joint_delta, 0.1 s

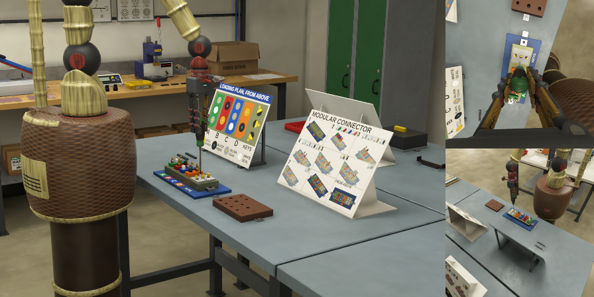R joints 49 -2 38 113 0 31 -138, 302 -307 230, 0 0 -100, -100 1 0, 31. Torso joints 403. Base. Camera -1179 -1857 725, 69 67 -26, 70 -72 0

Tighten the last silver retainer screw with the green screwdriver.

R500504504499500492501469
